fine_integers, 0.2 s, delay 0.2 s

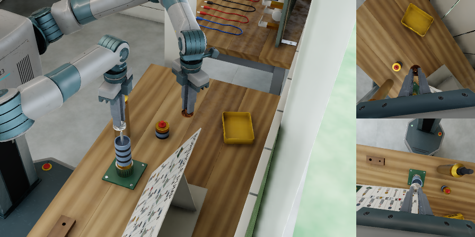R 521 15 263, 0 0 -100, -11 99 0, 16. L 662 216 216, -1 -1 -100, 92 -40 -1, 15. Base. Camera 1119 -796 1221, -32 65 -69, 89 46 2
52087,1545,26279,1794,-31331,70,1552,66159,21562,21574,26296,17178,-188,1487,0,0,0

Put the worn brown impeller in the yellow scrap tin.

52106,2402,26334,1794,-31359,-33,46,71864,29476,16149,26300,17184,-41,0,15,-10,-2
